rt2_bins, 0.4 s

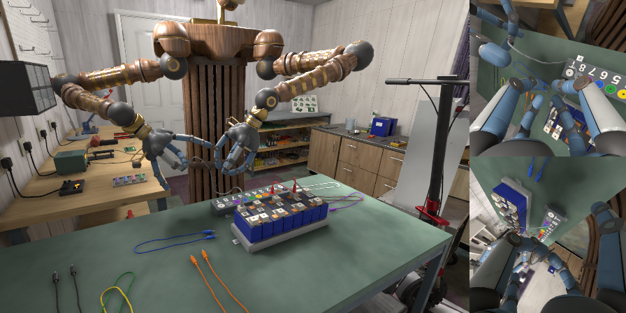R 424 -260 210, 11 70 -71, -98 19 4, 6, tips 0 -12 162, 116 0 177, 0 13 162, -116 0 177. L 491 -127 213, -8 -51 -86, -93 34 -12, 30, tips 0 25 179, 25 0 179, 0 -24 179, -25 0 179. Base. Camera 1236 -364 529, -89 32 -33, 34 94 1

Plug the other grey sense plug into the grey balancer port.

0 131 145 110 128 128 128 255 128 128 128 128 128 128 128 128 128 128 128 128 99 122 123 92 75 64 216 128 128 128 128 128 128 128 128 128 128 128 128 128 128 128
